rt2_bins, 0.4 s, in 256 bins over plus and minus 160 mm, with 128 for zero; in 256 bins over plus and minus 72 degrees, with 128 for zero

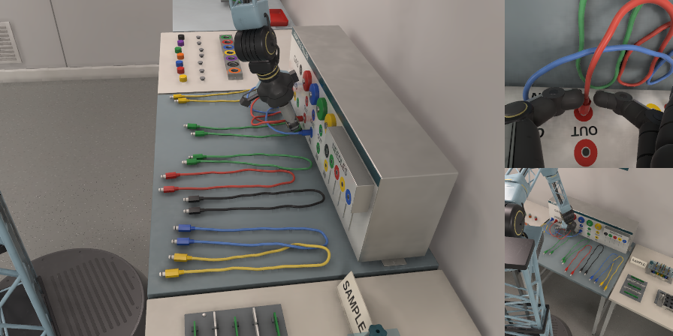R 734 -187 895, 44 -4 -90, 31 95 11, 11, tips 0 -19 158, 30 119 162, 0 16 161, -30 122 160. Camera 34 -1026 1566, 44 65 -62, 84 -54 3

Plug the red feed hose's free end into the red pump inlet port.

0 130 127 128 128 128 128 255 128 127 127 128 128 128 128 127 127 128 128 128
